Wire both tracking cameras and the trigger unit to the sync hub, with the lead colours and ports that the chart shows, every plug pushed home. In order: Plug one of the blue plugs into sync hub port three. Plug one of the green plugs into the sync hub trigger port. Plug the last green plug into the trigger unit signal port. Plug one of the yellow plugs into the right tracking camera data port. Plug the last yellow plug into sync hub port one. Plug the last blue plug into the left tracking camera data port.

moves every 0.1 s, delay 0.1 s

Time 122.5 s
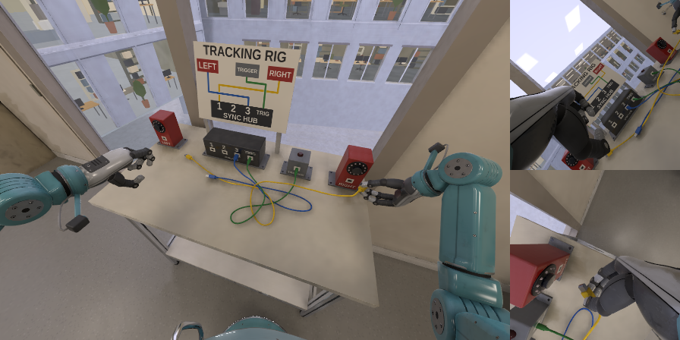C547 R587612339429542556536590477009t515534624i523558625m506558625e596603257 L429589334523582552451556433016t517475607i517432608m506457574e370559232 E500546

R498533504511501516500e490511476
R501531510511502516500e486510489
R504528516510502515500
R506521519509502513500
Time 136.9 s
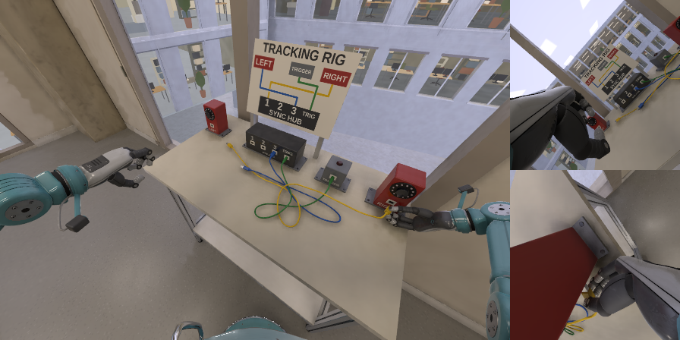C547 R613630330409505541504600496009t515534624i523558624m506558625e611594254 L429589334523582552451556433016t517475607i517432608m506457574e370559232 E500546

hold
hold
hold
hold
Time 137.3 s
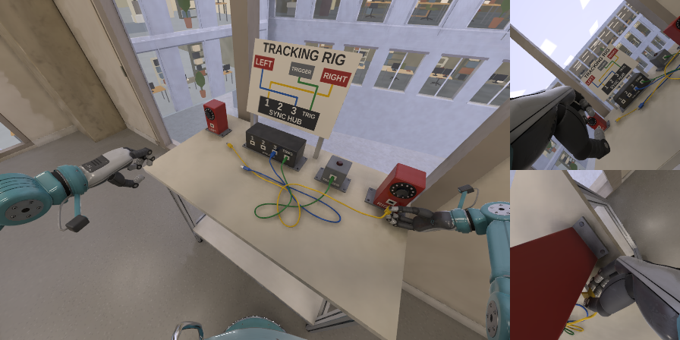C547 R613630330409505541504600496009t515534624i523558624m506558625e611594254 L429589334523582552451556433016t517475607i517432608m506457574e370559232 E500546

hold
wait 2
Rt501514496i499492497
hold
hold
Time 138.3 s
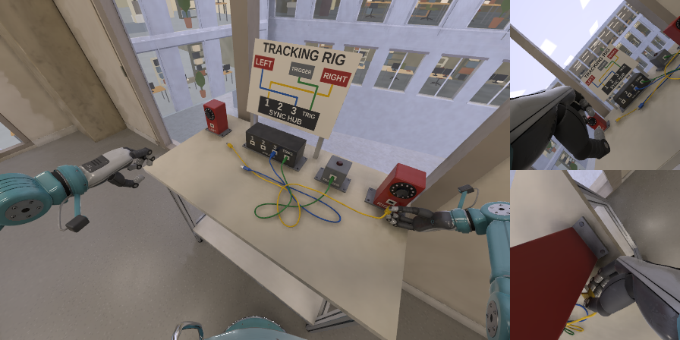C547 R613630330409505541504600496009t515533624i523557624m506558625e611594254 L429589334523582552451556433016t517475607i517432608m506457574e370559232 E500546

hold
hold
hold
hold
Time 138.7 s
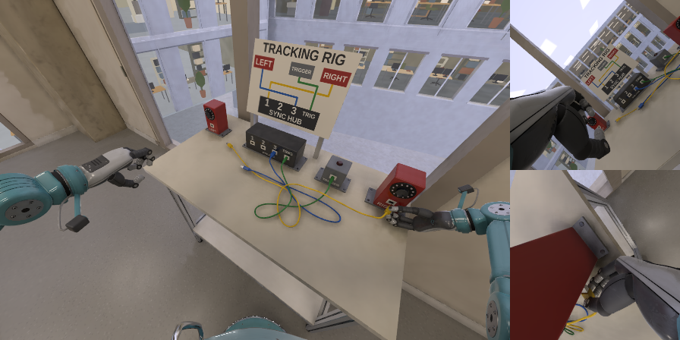C547 R613630330409505541504600496009t515533624i523557624m506558625e611594254 L429589334523582552451556433016t517475607i517432608m506457574e370559232 E500546

hold
hold
hold
hold
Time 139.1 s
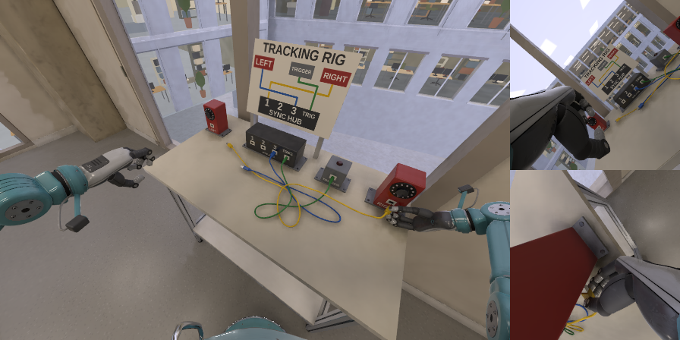C547 R613630330409505541504600496009t515533624i523557624m506558625e611594254 L429589334523582552451556433016t517475607i517432608m506457574e370559232 E500546

hold
hold
hold
hold
hold
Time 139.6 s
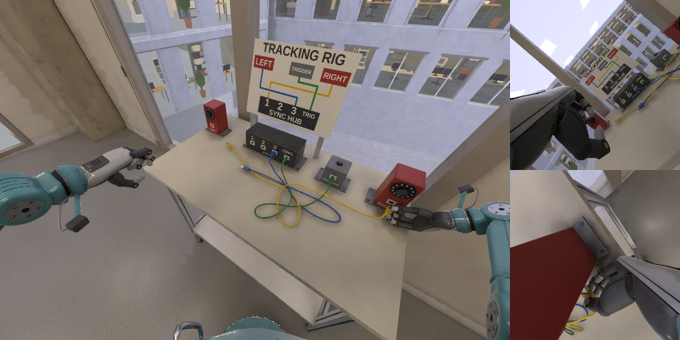C547 R613630330409505541504600496009t515533624i523557624m506558625e611594254 L429589334523582552451556433016t517475607i517432608m506457574e370559232 E500546

hold
hold
hold
hold
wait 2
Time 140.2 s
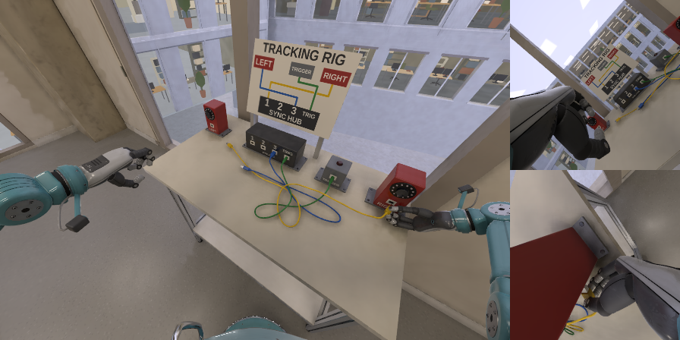C547 R613630330409505541504600496009t515533624i523557624m506558625e611594254 L429589334523582552451556433016t517475607i517432608m506457574e370559232 E500546

hold
Rt502515495i499494498
hold
hold
hold
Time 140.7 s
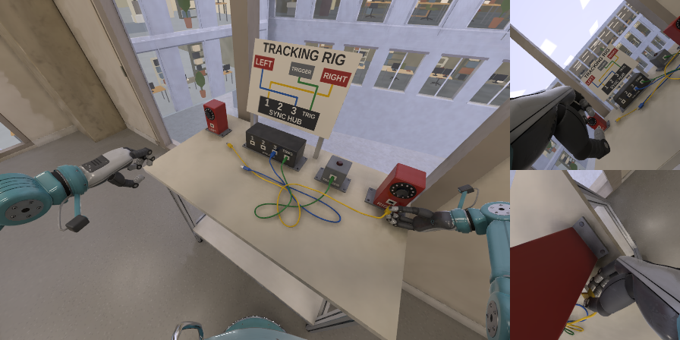C547 R613630330409505541504600496009t515533624i524557624m506558625e611594254 L429589334523582552451556433016t517475607i517432608m506457574e370559232 E500546

hold
hold
hold
hold
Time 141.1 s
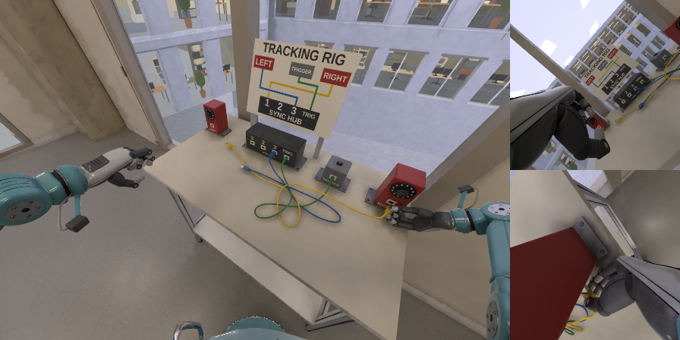C547 R613630330409505541504600496009t515533624i524557624m506558625e611594254 L429589334523582552451556433016t517475607i517432608m506457574e370559232 E500546

hold
hold
hold
hold
hold
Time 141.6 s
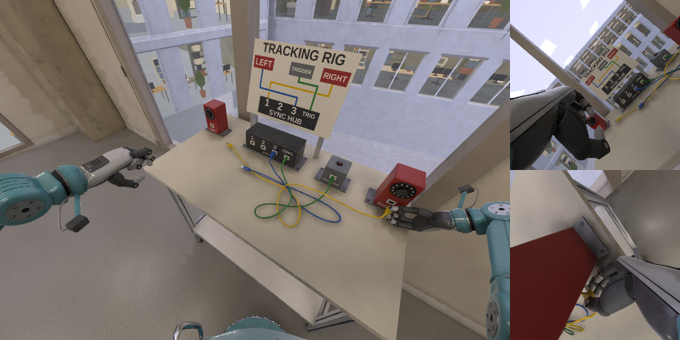C547 R613630330409505541504600496009t515533624i524557624m506558625e611594254 L429589334523582552451556433016t517475607i517432608m506457574e370559232 E500546

hold
hold
hold
hold
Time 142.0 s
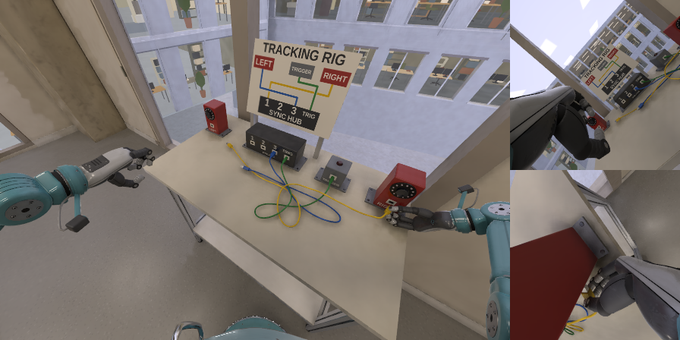C547 R613630330409505541504600496009t515533624i524557624m506558625e611594254 L429589334523582552451556433016t517475607i517432608m506457574e370559232 E500546

hold
hold
hold
hold
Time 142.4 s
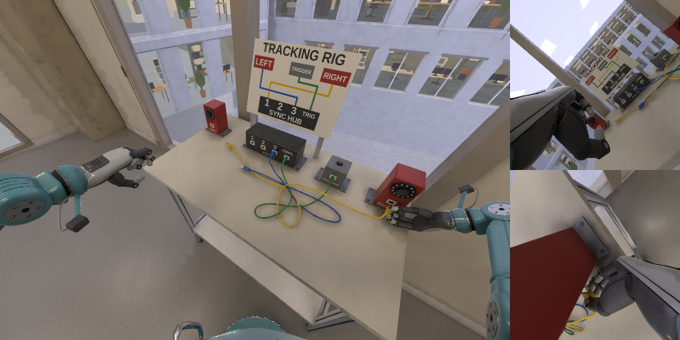C547 R613630330409505541504600496009t515533624i524557624m506558625e611594254 L429589334523582552451556433016t517475607i517432608m506457574e370559232 E500546

hold
hold
hold
hold
hold
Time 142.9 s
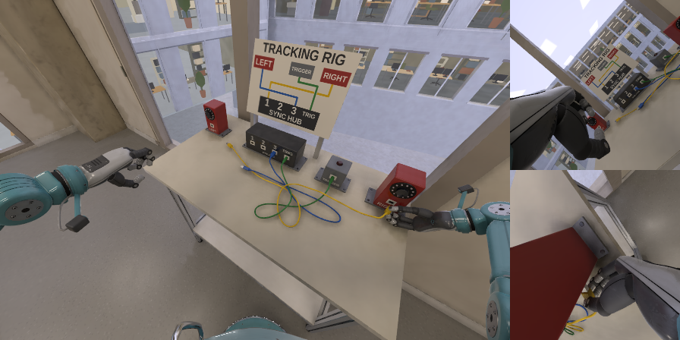C547 R613630330409505541504600496009t515533624i524557624m506558625e611594254 L429589334523582552451556433016t517475607i517432608m506457574e370559232 E500546

hold
hold
hold
hold
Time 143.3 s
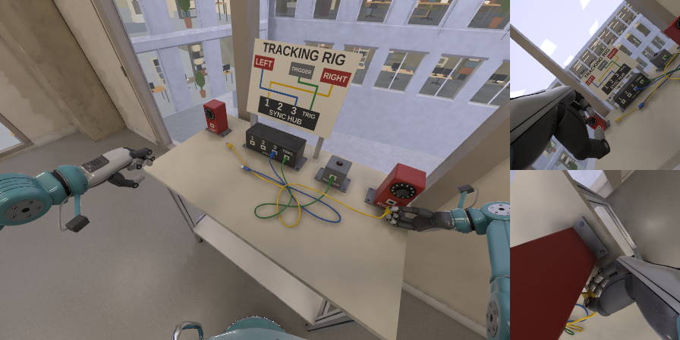C547 R613630330409505541504600496009t515533624i524557624m506558625e611594254 L429589334523582552451556433016t517475607i517432608m506457574e370559232 E500546

hold
hold
hold
R501501503504495500500
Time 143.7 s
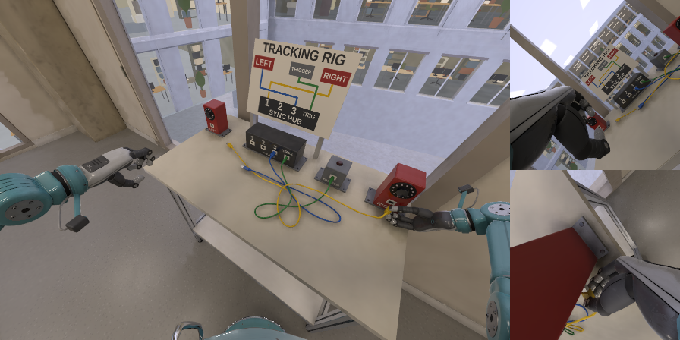C547 R613630330409505541504600496009t515533624i524557624m506558625e611594254 L429589334523582552451556433016t517475607i517432608m506457574e370559232 E500546

R503501506507491500500
R504500507505494500500
R503500505
R502500503
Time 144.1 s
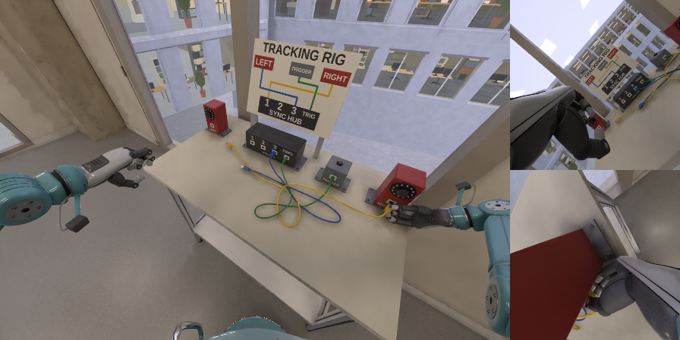C547 R614630332406502534503600503009t515533624i524557624m506558625e612590260 L429589334523582552451556433016t517475607i517432608m506457574e370559231 E500546

R503500503
R503500504
R503500504
R503500504
